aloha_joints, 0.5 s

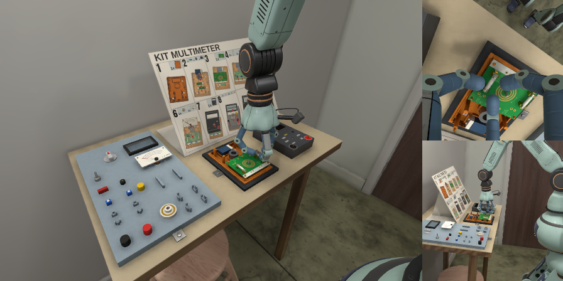R joints 11 35 113 -3 32 -108, 395 -94 26, -13 -2 -99, -17 99 0, 23, tips 0 -20 132, 17 9 132, -16 10 132. Torso joints 290. Camera 33 255 399, 73 -40 -55, -49 -87 -1
[0.194, 0.616, 1.978, -0.046, 0.551, -1.894, 0.16, 0.000, -0.020, 0.132, 0.017, 0.009, 0.132, -0.016, 0.010, 0.132, 0.290]

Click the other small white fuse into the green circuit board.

[0.218, 0.594, 2.023, 0.016, 0.478, -1.735, 0.16, 0.000, -0.020, 0.132, 0.017, 0.010, 0.133, -0.016, 0.010, 0.132, 0.290]
